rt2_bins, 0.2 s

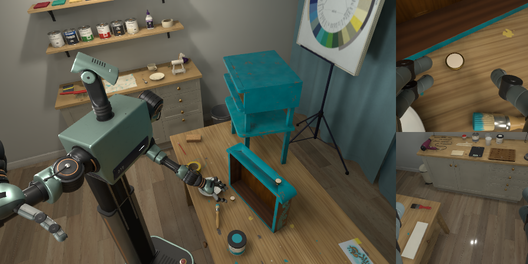R 364 -518 861, 77 -39 -50, -47 -88 -4, 126, tips 0 -75 146, 12 74 147, -12 74 147. L 388 325 80, 70 32 -64, 42 -91 0, 64, tips 0 41 145, 12 -40 146, -12 -40 147. Camera 809 -561 1324, -41 67 -62, 88 47 -9

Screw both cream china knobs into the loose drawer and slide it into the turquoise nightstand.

0 128 128 128 128 128 128 0 128 128 128 128 128 128 128 128 128 133 134 118 128 128 128 141 128 125 128 128 131 128 128 131 128
